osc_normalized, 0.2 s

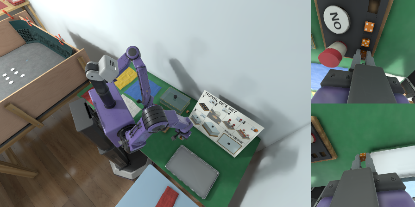R 384 -296 90, 0 0 -100, 36 -93 0, 18. L 282 2 42, 0 1 -100, -93 -36 0, 18. Base. Camera 76 -567 1146, 23 49 -84, 87 -48 -4

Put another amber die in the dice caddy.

[0.000, 0.000, 0.000, 0.000, 0.000, 0.000, 0.72, 0.000, 0.000, -0.008, 0.000, 0.000, 0.000, 0.74, 0.000, 0.000, 0.000]
